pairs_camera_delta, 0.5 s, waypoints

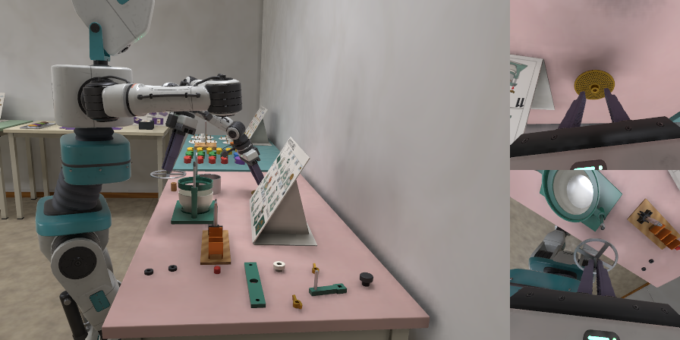R -274 -11 1221, -32 95 2, 54 20 -82, 8. L 29 58 1656, 41 84 36, -35 -22 91, 46. Base. Camera 474, 4 -97 -23

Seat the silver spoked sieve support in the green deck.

R: position x=+31 y=-28 z=+110 rotation rx=+0.4 ry=+2.5 rz=+0.7 grip=-8 | L: position x=+0 y=+0 z=+0 | base forward=+0 left=+0 turn_left=+0.0
